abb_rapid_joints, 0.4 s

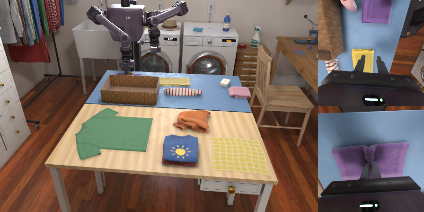R joints 110 -8 -126 86 -52 22 2, 448 70 21, 0 0 -100, -6 100 0, 9. L joints 131 53 -130 110 -77 20 52, 457 283 147, 0 0 -100, -100 -1 0, 34. Torso joints 663. Base. Camera 2287 490 870, -85 -8 -51, -10 100 0
T_ROB_R: MoveAbsJ [110.1,-8.2,-126.0,85.9,-52.2,22.0,2.0], vmax, fine, tool0;
T_ROB_R: g_MoveTo 9.2;
T_ROB_L: MoveAbsJ [131.1,52.6,-130.0,109.9,-76.7,19.9,51.7], vmax, fine, tool0;
T_ROB_L: g_MoveTo 33.7;
Set_torso [663.5];
Set_base [0.0,0.0,0.0];

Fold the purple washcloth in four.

T_ROB_R: MoveAbsJ [112.9,-6.6,-123.7,87.3,-54.1,24.4,2.3], vmax, fine, tool0;
T_ROB_R: g_MoveTo 6.8;
T_ROB_L: MoveAbsJ [131.2,52.6,-130.0,110.0,-76.8,19.9,51.7], vmax, fine, tool0;
